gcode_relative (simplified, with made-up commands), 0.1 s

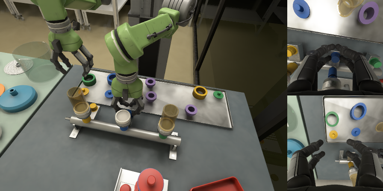R 459 -198 146, 0 0 -100, -2 100 0, 60, tips 19 -38 147, 18 38 147, -18 38 147, -18 -38 147. L 536 13 69, 0 0 -100, -12 99 0, 0, tips 19 7 146, 18 -7 146, -18 -17 147, -18 20 146. Base. Camera 846 106 518, -64 -9 -76, -18 98 4

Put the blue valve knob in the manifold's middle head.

T1 G91 G1 X0.0 Y0.0 Z0.0 A0.0 B0.0 C0.0 S59.6
T2 G91 G1 X0.0 Y0.0 Z0.0 A0.1 B-0.2 C-0.2 S32.9
T2 M100 (thumb) 0.0 4.5 -0.4
T2 M100 (index) 0.0 -4.9 0.1
T2 M100 (middle) 0.0 -2.5 0.0
T2 M100 (ring) 0.0 1.6 0.0
